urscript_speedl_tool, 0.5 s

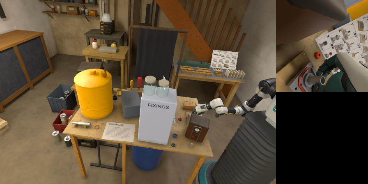R 590 945 1032, 0 92 39, -100 1 -3, 14, tips 16 32 124, 24 60 125, 6 62 125, -10 43 55, -22 42 51. Base. Camera 1038, 3 57 82, 100 -5 0

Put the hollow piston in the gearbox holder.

speedl(in_tool([0.003, 0.000, 0.007, 0.00, 0.01, 0.00]), a=5)
rq_move(255)
set_thumb([-0.003, -0.002, 0.002])
set_index([0.000, 0.000, 0.000])
set_middle([0.000, 0.000, 0.000])
set_ring([0.000, 0.000, 0.000])
set_little([0.000, 0.000, 0.000])
set_base([0.000, 0.000, 0.000])
